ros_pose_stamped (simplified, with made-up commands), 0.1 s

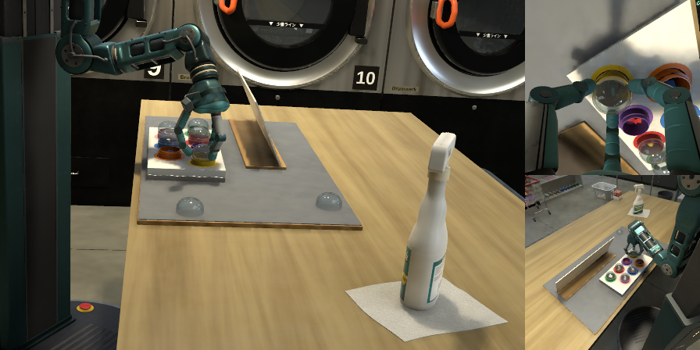R 371 40 69, 0 0 -100, -90 44 0, 48, tips 0 -33 152, 28 16 152, -28 16 152. Base. Camera 1205 -1396 560, -41 86 -31, 89 45 8
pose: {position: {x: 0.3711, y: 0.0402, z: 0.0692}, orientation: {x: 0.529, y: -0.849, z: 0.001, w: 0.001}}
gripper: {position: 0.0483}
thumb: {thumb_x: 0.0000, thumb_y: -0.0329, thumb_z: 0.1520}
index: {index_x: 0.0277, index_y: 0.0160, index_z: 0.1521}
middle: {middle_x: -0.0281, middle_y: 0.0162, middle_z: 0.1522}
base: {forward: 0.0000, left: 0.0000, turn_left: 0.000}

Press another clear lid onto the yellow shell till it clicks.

pose: {position: {x: 0.3707, y: 0.0407, z: 0.0677}, orientation: {x: 0.529, y: -0.848, z: 0.000, w: 0.001}}
gripper: {position: 0.0334}
thumb: {thumb_x: 0.0000, thumb_y: -0.0238, thumb_z: 0.1494}
index: {index_x: 0.0161, index_y: 0.0098, index_z: 0.1481}
middle: {middle_x: -0.0180, middle_y: 0.0107, middle_z: 0.1489}
base: {forward: 0.0001, left: 0.0000, turn_left: 0.001}
